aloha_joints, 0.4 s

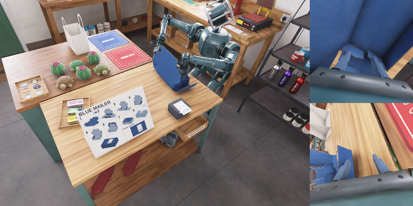R joints 114 68 -121 118 76 -30 75, 519 -212 60, 63 45 -64, -4 -80 -60, 66. L joints 105 32 -99 82 101 -89 -32, 537 162 80, 5 -1 -100, -98 -17 -5, 62. Torso joints 249. Base. Camera 1426 1004 1054, -42 -55 -72, -82 57 4
[1.840, 0.558, -1.721, 1.423, 1.763, -1.558, -0.552, 0.57, 1.992, 1.178, -2.104, 2.060, 1.319, -0.532, 1.308, 0.60, 0.249, 0.000, 0.000, 0.000]

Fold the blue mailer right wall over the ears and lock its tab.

[1.823, 0.557, -1.731, 1.418, 1.762, -1.554, -0.552, 0.57, 2.040, 1.105, -2.086, 2.068, 1.319, -0.568, 1.414, 0.60, 0.247, 0.000, 0.000, 0.000]
